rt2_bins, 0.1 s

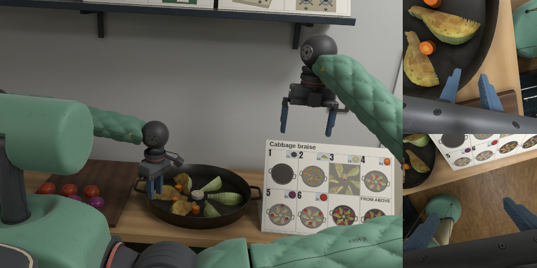R 529 -546 380, 0 0 -100, 0 -100 0, 110. L 621 -114 85, 0 0 -100, -88 47 -1, 32. Camera -409 -330 705, 93 7 -36, 9 -99 5

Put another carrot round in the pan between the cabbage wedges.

0 128 128 128 128 128 128 0 124 146 128 128 128 127 182
